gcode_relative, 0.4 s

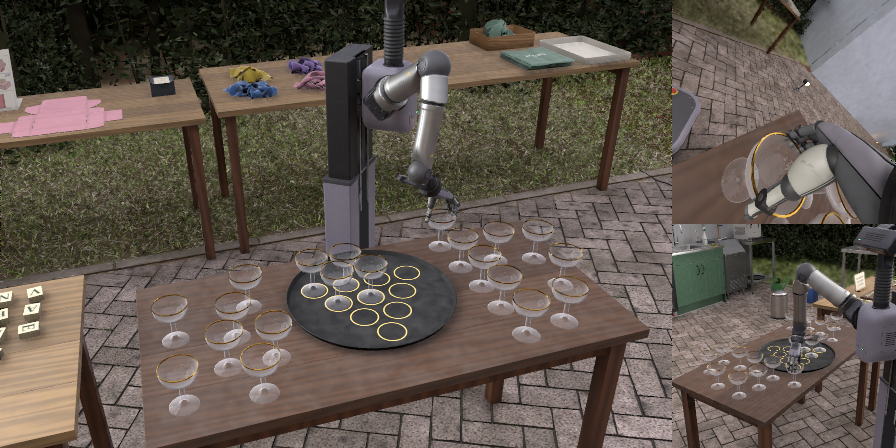R 302 -295 107, 0 0 -100, 55 83 0, 81, tips 13 -11 103, 18 84 105, 3 84 106, -11 84 102. Base. Camera 718 -2039 1055, -35 80 -48, 92 39 -3

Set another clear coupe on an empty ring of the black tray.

G91 G1 X-0.7 Y0.1 Z11.7 A0.0 B0.0 C0.0 S66.3
M100 (thumb) -0.1 3.8 -0.2
M100 (index) 0.2 -1.9 0.2
M100 (middle) 0.4 -2.5 0.7
M100 (ring) 0.7 -1.7 0.5
